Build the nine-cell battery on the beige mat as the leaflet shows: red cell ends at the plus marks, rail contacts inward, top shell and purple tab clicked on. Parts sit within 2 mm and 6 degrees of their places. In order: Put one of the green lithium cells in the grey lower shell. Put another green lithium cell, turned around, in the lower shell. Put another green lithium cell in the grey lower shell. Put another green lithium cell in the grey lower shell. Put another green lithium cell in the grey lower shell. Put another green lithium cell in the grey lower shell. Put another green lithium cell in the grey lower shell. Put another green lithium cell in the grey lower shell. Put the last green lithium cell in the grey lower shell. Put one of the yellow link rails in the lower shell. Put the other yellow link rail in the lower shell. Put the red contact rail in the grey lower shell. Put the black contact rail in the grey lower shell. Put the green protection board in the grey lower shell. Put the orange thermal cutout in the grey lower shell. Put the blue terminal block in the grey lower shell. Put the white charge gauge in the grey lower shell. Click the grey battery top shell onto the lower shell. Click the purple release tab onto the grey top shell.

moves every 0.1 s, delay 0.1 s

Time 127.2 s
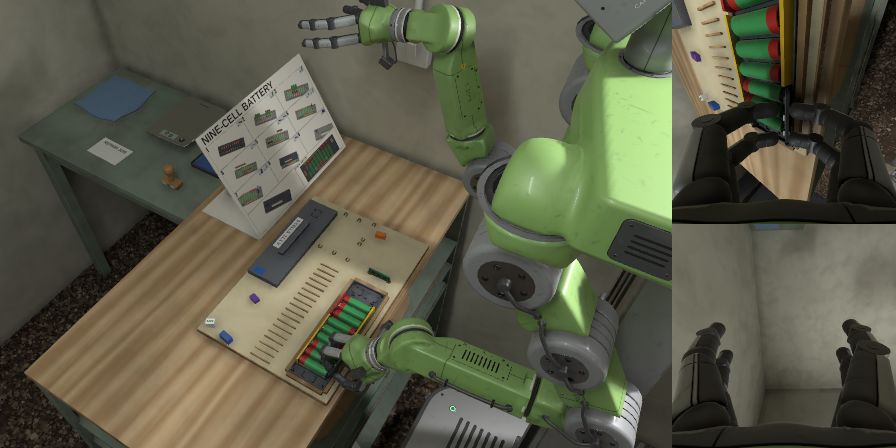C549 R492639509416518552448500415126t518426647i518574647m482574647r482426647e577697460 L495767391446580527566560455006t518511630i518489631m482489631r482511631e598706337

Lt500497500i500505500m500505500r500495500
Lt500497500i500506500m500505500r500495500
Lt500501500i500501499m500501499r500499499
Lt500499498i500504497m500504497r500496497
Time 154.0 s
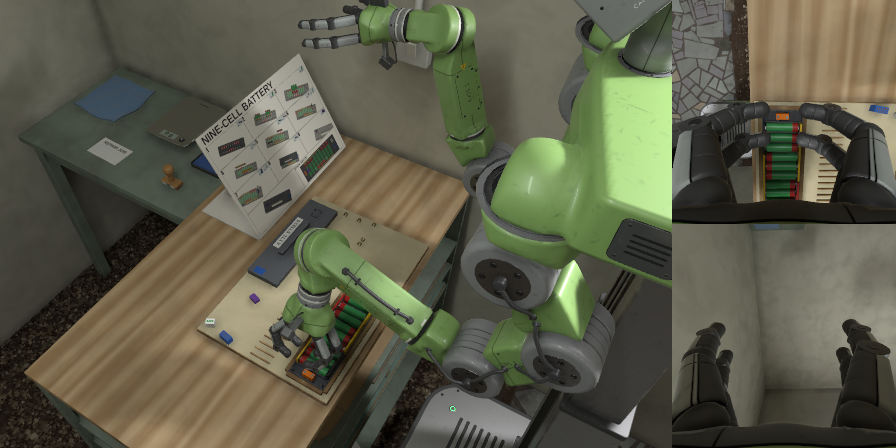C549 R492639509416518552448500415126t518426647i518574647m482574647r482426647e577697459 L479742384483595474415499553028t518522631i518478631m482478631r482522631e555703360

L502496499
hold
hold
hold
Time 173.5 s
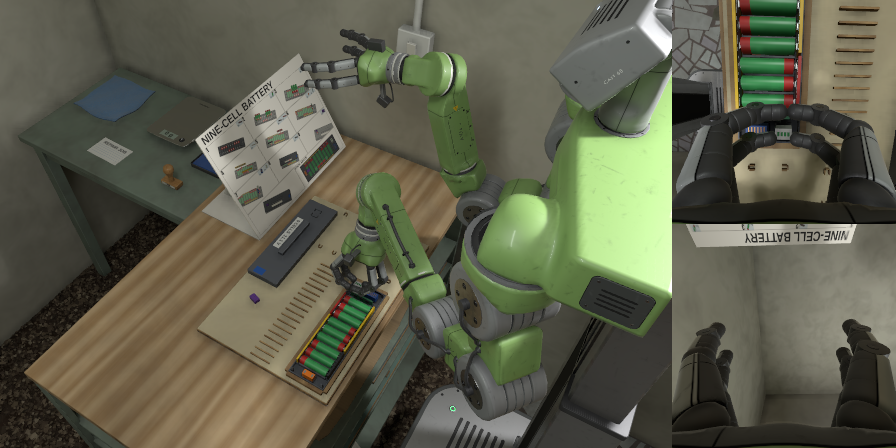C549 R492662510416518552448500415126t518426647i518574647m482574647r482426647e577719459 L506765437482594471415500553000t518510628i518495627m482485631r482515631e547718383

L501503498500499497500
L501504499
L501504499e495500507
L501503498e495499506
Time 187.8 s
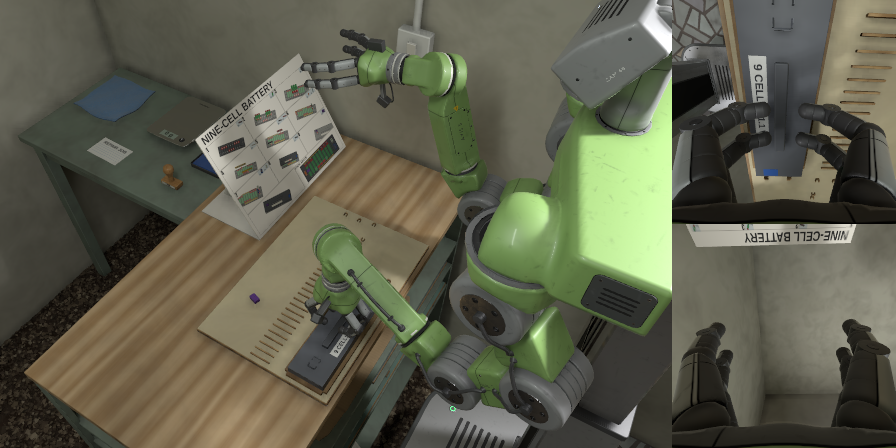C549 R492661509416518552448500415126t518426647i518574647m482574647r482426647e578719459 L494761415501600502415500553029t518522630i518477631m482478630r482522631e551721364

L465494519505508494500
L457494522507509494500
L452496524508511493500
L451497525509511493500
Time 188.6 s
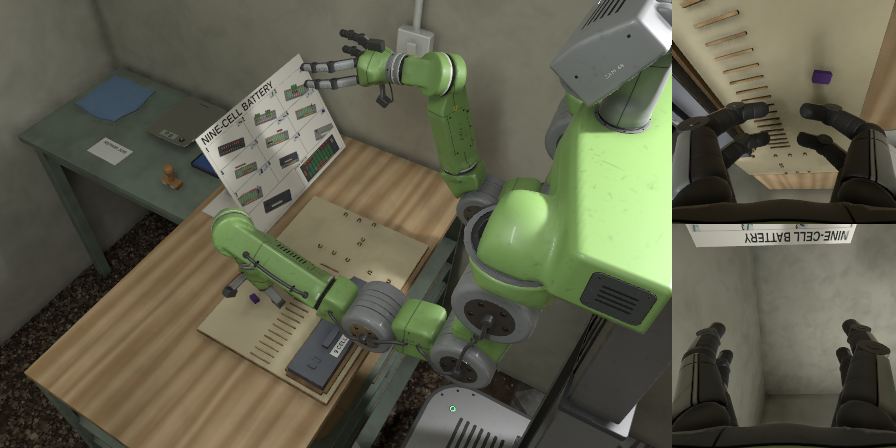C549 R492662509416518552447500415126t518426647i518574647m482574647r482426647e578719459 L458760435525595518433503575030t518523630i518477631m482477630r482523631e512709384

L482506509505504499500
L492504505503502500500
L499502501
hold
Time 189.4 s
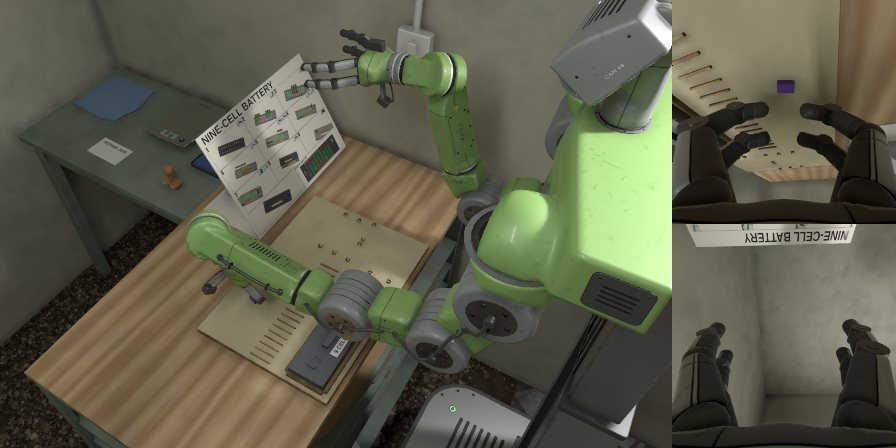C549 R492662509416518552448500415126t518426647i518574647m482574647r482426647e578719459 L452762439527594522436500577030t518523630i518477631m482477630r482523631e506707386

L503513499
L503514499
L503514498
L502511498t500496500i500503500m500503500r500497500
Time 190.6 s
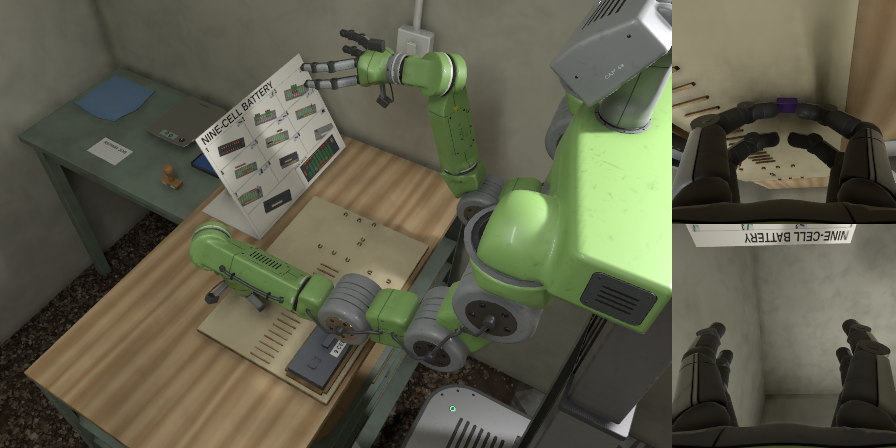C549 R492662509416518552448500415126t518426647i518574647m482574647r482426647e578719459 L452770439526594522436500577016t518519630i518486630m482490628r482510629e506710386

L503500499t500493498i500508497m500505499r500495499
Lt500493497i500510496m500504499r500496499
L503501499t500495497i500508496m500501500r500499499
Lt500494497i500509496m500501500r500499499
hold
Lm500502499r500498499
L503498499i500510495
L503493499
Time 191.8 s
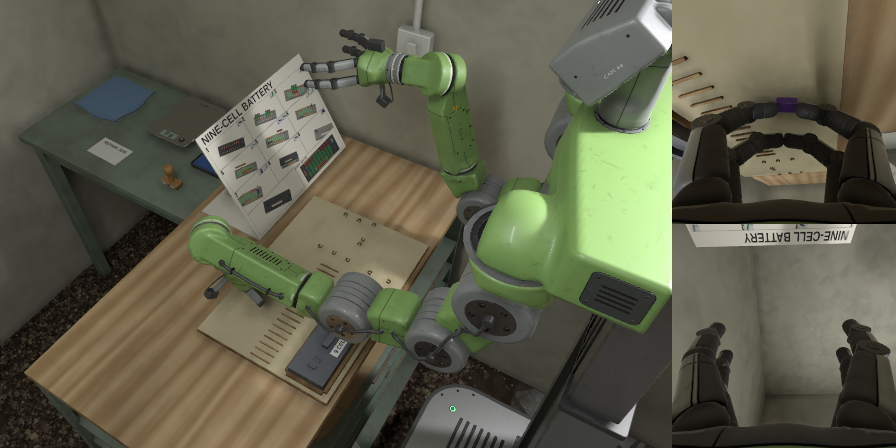C549 R492662509416518552448500415126t518426647i518574647m482574647r482426647e578719459 L452763439526594522436500577016t518518631i518486631m482492628r482508628e506707386

L507485491498492501500
L511490485496484501500t500496498m500501500
L516495478494475501500m500501500
L520496472493467502500i500507497m500502500r500499499
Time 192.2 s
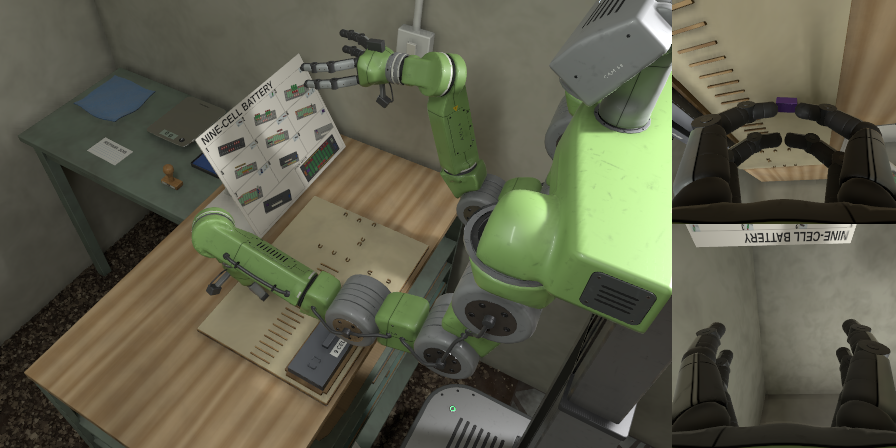C549 R492662510416518552448500415126t518426647i518574647m482574647r482426647e578719459 L455757435521595522424502565016t518518631i518486632m482491629r482509629e513711382

L522497468493462503500t500495498i500508496m500502499r500498499
L523498466494460503500m500502499r500497499
L524500466496459502500t500494497i500509495r500497498
L524501467498459502500m500502499
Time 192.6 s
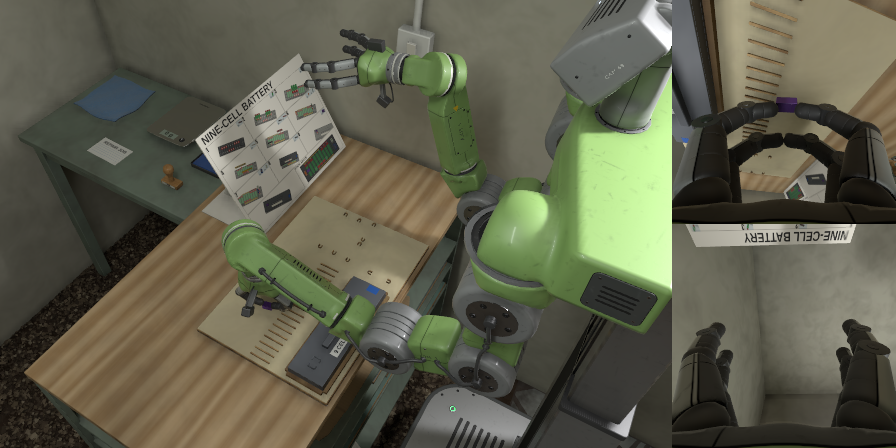C549 R492661509416518552448500415126t518426647i518574647m482574647r482426647e578719459 L463756422504598521401501515016t518518631i518486632m482493628r482507628e530720372

L523502466500459502500t500495497r500499499
L523504466501459503500i500508496m500501500
L523505466503459503500
L523506467505460503500
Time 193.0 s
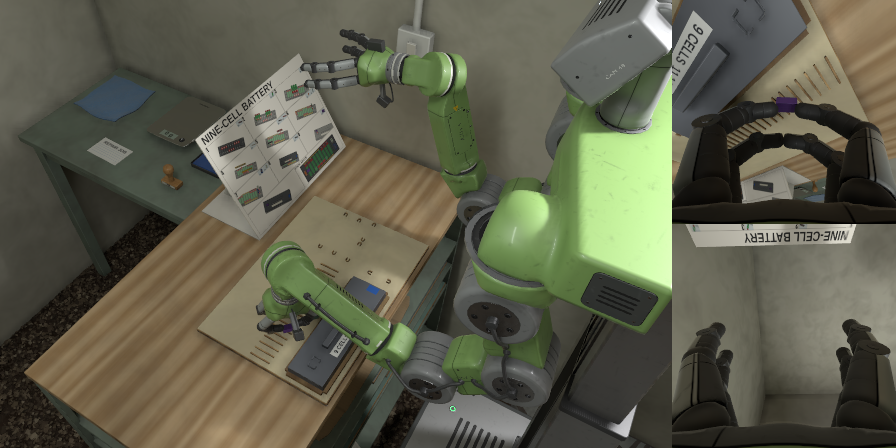C549 R492662509416518552448500415126t518426647i518574647m482574647r482426647e578719459 L472756408487597520410497457016t518518631i518486632m482493628r482507628e548728363

L521508470506464503500t500496498
L518511475506470503500i500507496r500500501
L513511482504479502500m500500499
L508509489502487501500
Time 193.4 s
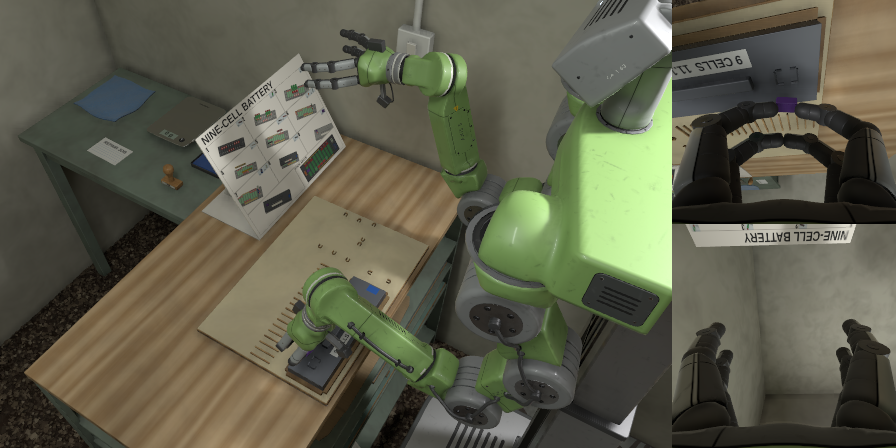C549 R492661509416518552448500415126t518426647i518574647m482574647r482426647e578719459 L479759397473594519440499420016t518518631i518486632m482493628r482507628e563733356

L504506495501494500500t500497498i500506497m500499500r500501500
Li500505497m500498501r500502500
hold
hold
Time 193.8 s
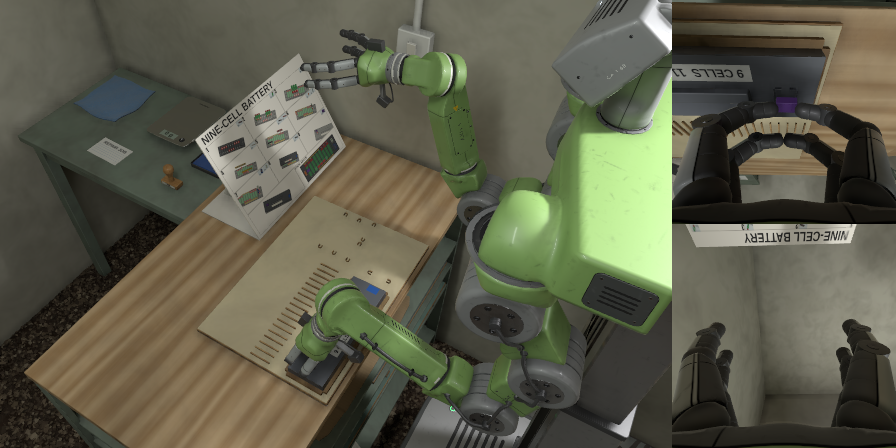C549 R492662509416518552448500415126t518426647i518574647m482574647r482426647e578719459 L480761395471594518447500415016t518518631i518486631m482492628r482508629e565733355

hold
hold
L501501499r500499500
Lt500496498i500506497m500501500
hold
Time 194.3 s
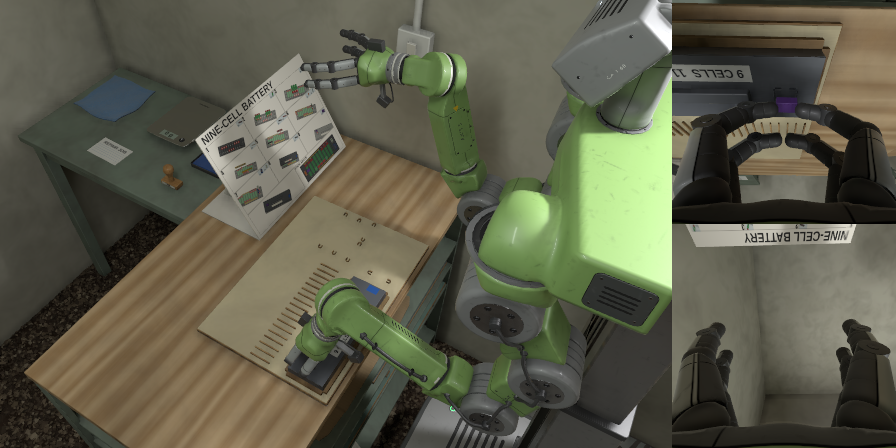C549 R492662509416518552448500415126t518426647i518574647m482574647r482426647e578719459 L480761395471594518447500415016t518518631i518486631m482491629r482508629e565733355

hold
L502502499501499501500
L503503499502498502500
L504505499
L502505499
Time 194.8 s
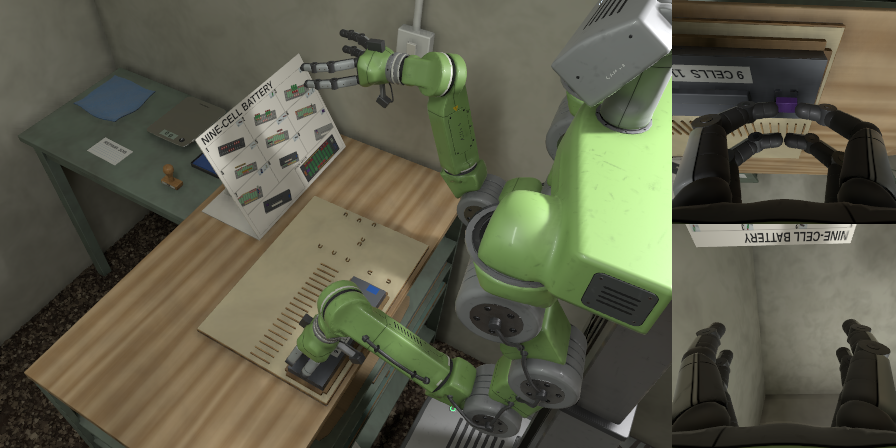C549 R492662509416518552448500415126t518426647i518574647m482574647r482426647e578719459 L481762395470593519448501414016t518518631i518486631m482492629r482508629e567733354

L501505500i500505497m500499500
L501505500
L501504499
L501503499
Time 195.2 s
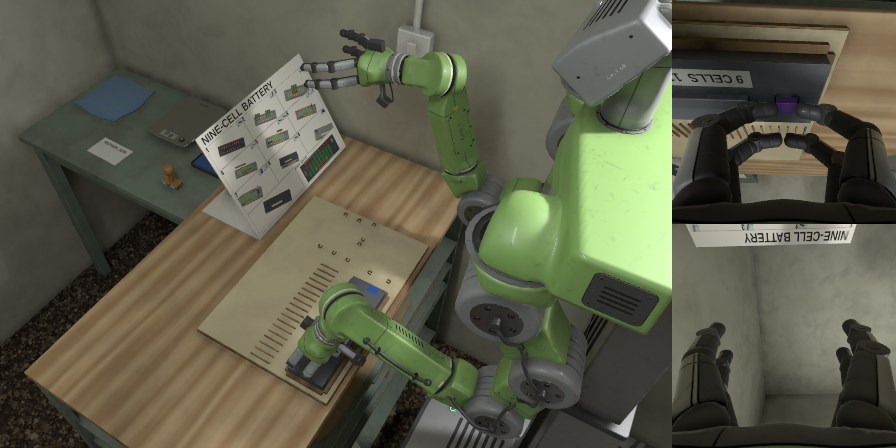C549 R492662509416518552448500415126t518426647i518574647m482574647r482426647e578719459 L481763395470593519448501414016t518518631i518486631m482491629r482508629e568734354

hold
Li500506498m500501500
Lt500495498i500507497m500502499r500498499
Li500509496m500503498
Lt500494497i500510495m500504498r500496498
L501504499t500493497
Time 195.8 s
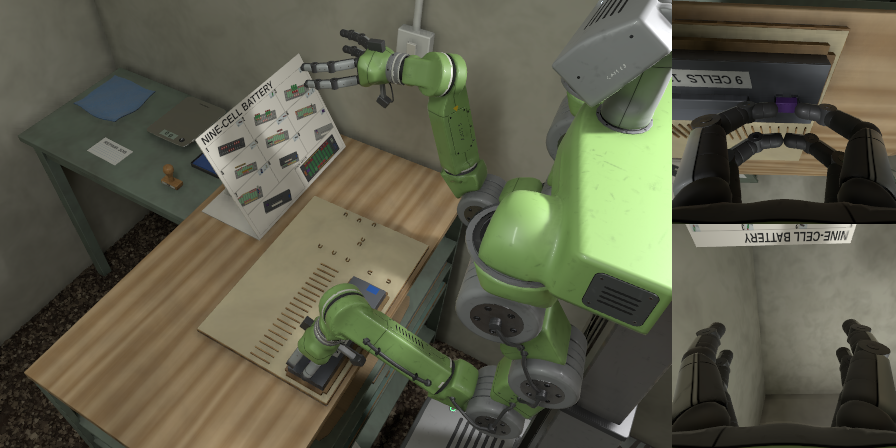C549 R492662509416518552448500415126t518426647i518574647m482574647r482426647e578719459 L481763395470593519448501414016t518518631i518486631m482493628r482507628e568734354

L501507499r500497498
L501509500t500494497
L500512500r500498499
L500514500r500497499
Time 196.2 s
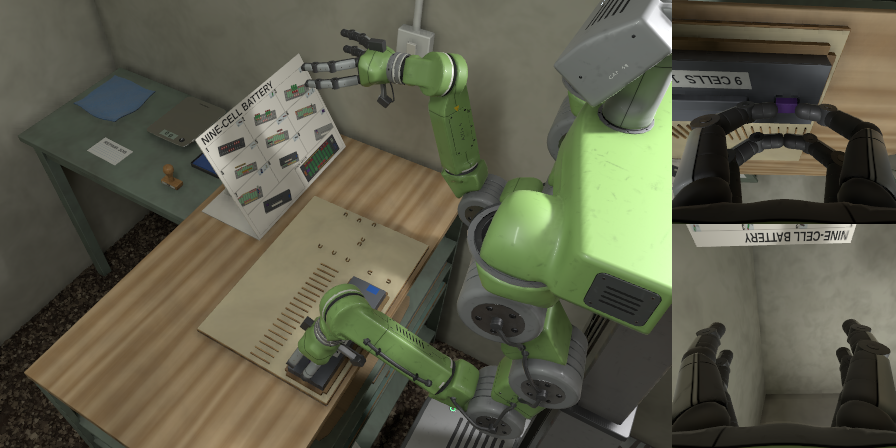C549 R493661509416518552448500415126t518426647i518574647m482574647r482426647e578719459 L480764395469593519448500414016t518518629i518486630m482493628r482506628e568734354

L500515500t500492498i500513495m500504498r500496498
Lt500491497i500515494m500506496r500494496
Lt500490497i500516493m500508495r500493495
L501510499
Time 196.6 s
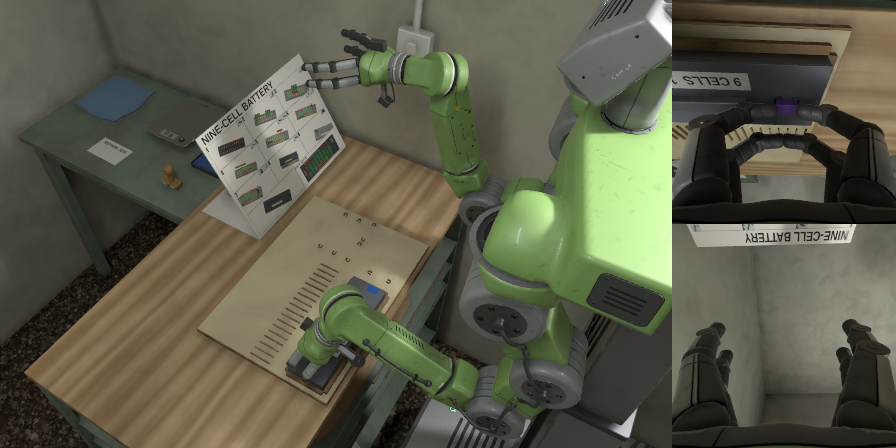C549 R493661509416518552448500415126t518426647i518574647m482574647r482426647e578719459 L480764395469593519448500414017t518518628i518486629m482494627r482506627e567734354

L502506499t500489497i500517493r500492495
L502502499
L502498498
L502498498t500490496i500516492m500507496r500493496
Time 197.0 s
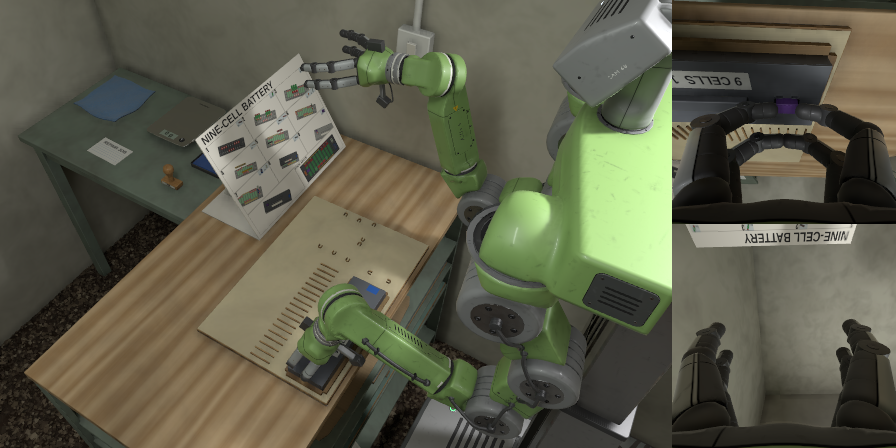C549 R492662510416518552448500415126t518426647i518574647m482574647r482426647e577719459 L481764395470594519448501414016t518518630i518486631m482494627r482506627e567734354

L502498499t500491496i500514492m500505497r500495497
Lt500493496i500513493m500503498r500497498
Lt500494496i500510494m500501499r500499499
Lt500495497i500509495m500500501r500500501
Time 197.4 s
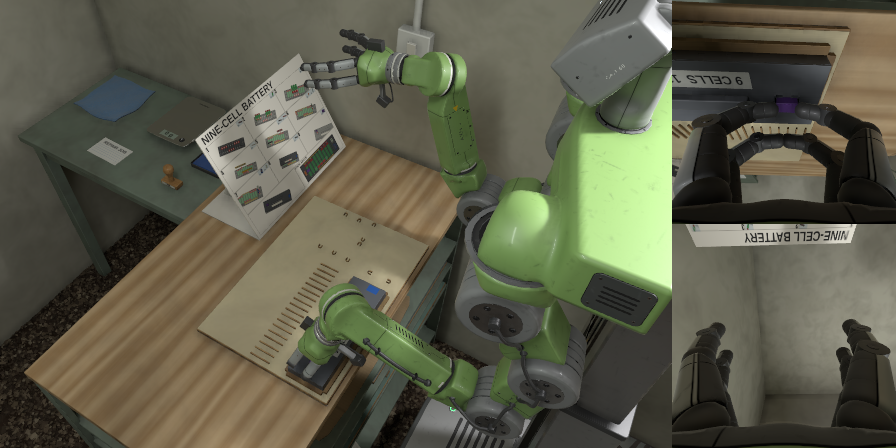C549 R492661509416518552448500415126t518426647i518574647m482574647r482426647e577719459 L481763395470593519448501414016t518518631i518486632m482493627r482506628e568734354

Li500508496m500499501r500501501
Lt500496498i500507496
Lt500497498i500505497r500501500
Lt500499499i500502499r500500499
Lt500501500i500499500
Lm500499500r500501500
Lt500502500i500497500m500498500r500502500
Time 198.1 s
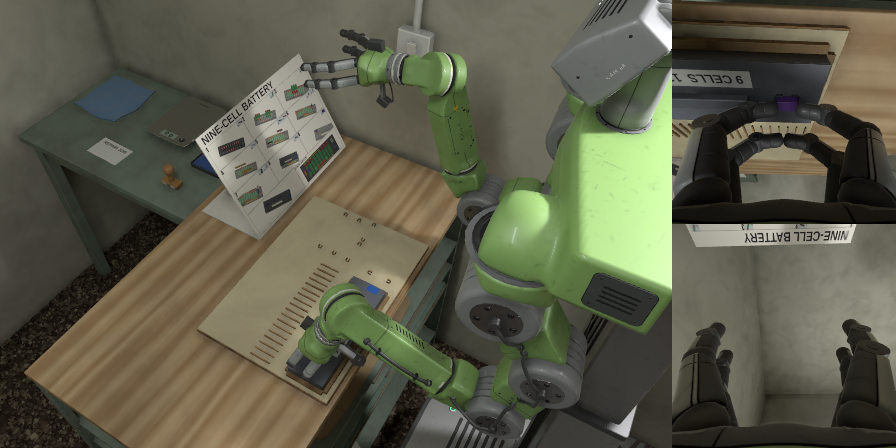C549 R492661509416518552448500415126t518426647i518574647m482574647r482426647e578719459 L481763395469593519448501414017t518519631i518486632m482492628r482508628e568734354

Lt500504500i500495500m500491501r500509502
Lt500505500i500493500m500488502r500512502
Lt500502500i500494499m500489502r500511502
L501501499r500507501
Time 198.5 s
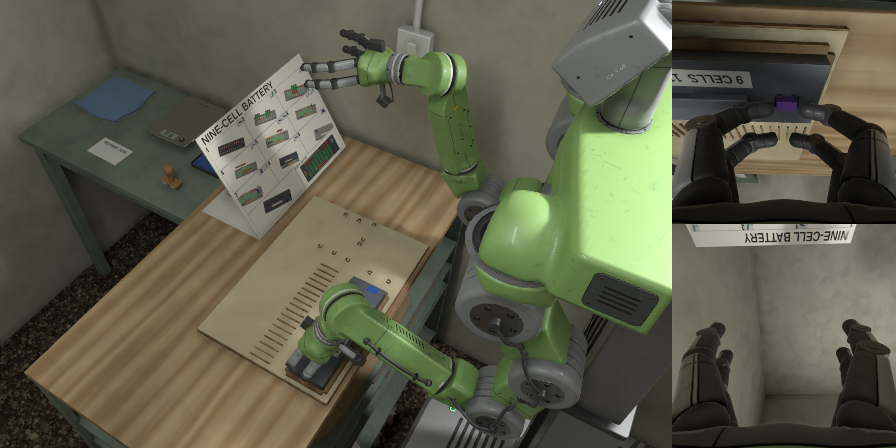C549 R492662509416518552448500415126t518426647i518574647m482574647r482426647e578719459 L481763395470593519448501414027t518523631i518480631m482482630r482518630e568734354

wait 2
Lt500499500m500499500r500501500
hold
L501497499
L501493499t500502500i500498500m500498500r500502500
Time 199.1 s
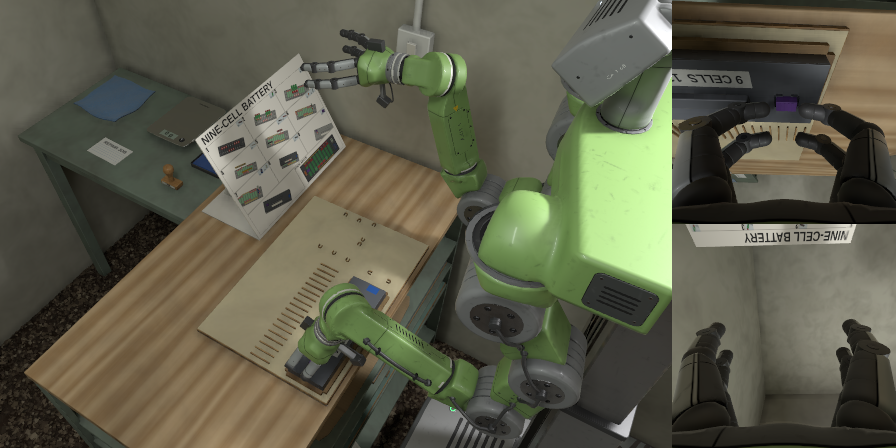C549 R492662509416518552448500415126t518426647i518574647m482574647r482426647e578719459 L481763395470593519448501414028t518522631i518478631m482479630r482521631e568734354

L501487500t500507500i500493500m500492500r500508500
L500483501t500512502i500488503m500487503r500513503
L496477503t500514507i500486508m500485508r500515508
L492472505t500509506
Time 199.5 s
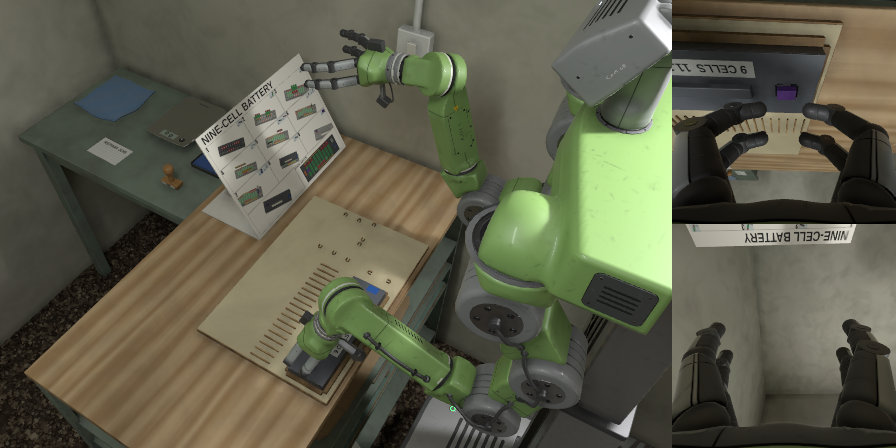C549 R492662509416518552448500415126t518426647i518574647m482574647r482426647e578719459 L480756395469593519448500414044t518530632i518470632m482470632r482530632e564732356

L489466507
L487462507t500501501
L488463507
L490467506
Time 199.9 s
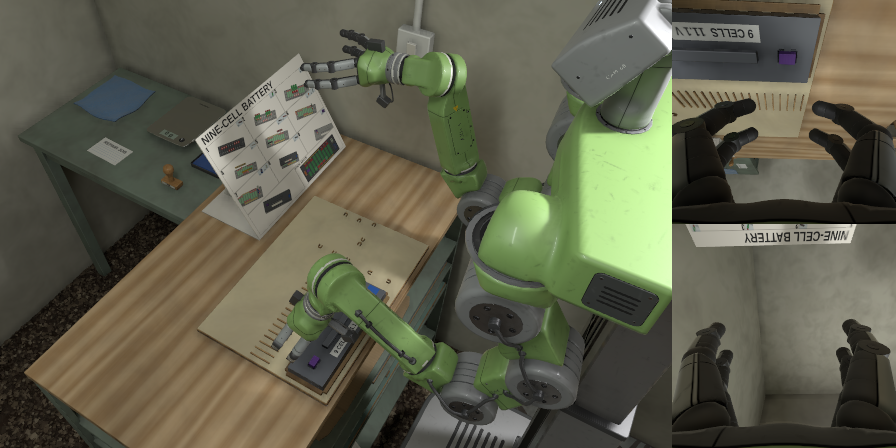C549 R492662509416518552448500415126t518426647i518574647m482574647r482426647e578719459 L475742399469593519448500414059t518537638i518462639m482462638r482538638e553727361

L494478504
L498488502t500501501
L500495500
hold
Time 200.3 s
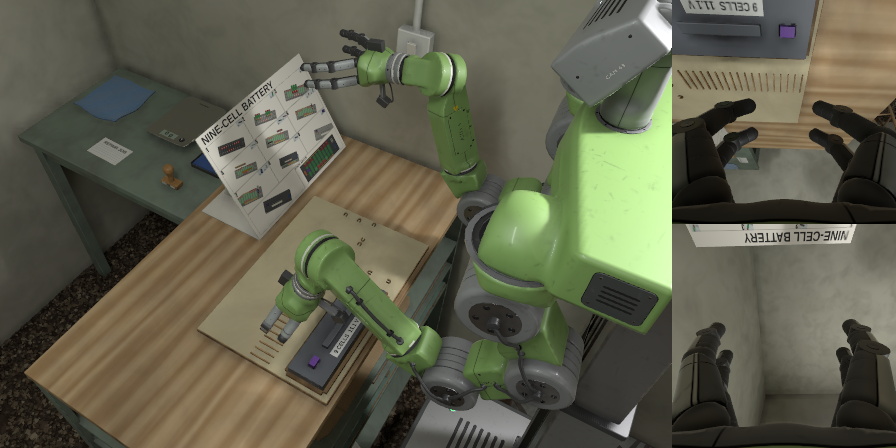C549 R492662509416518552448500415126t518426647i518574647m482574647r482426647e578719459 L472733400470593519448501414060t518538638i518462639m482462638r482538639e548723363

hold
hold
hold
hold
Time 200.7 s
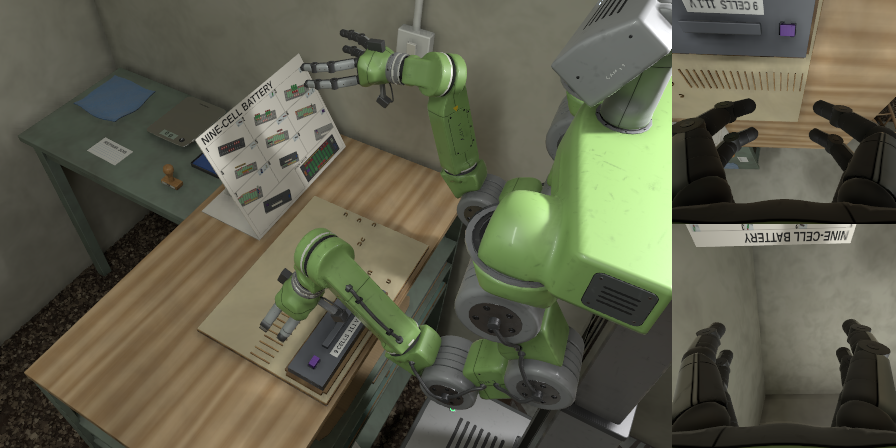C549 R492662509416518552448500415126t518426647i518574647m482574647r482426647e578719459 L472733400470593519448501414060t518538639i518462639m482462638r482538639e548723363

hold
hold
hold
hold
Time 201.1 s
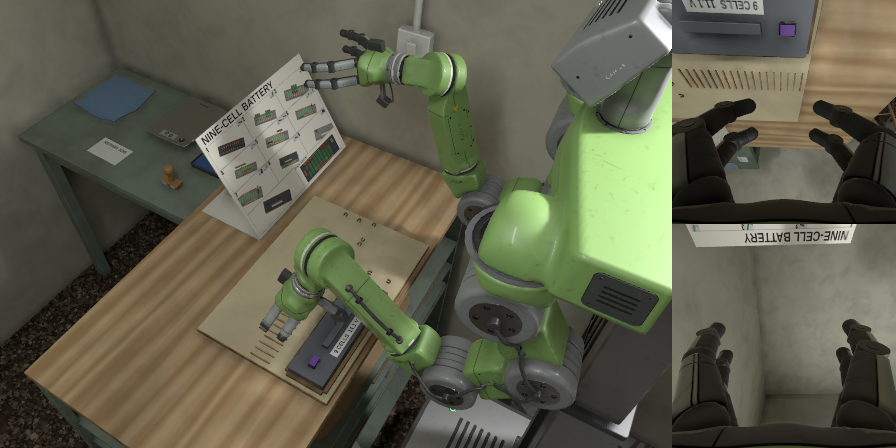C549 R492662509416518552448500415126t518426647i518574647m482574647r482426647e578719459 L472733400470593519448501414060t518538639i518462639m482462638r482538639e548723362

done
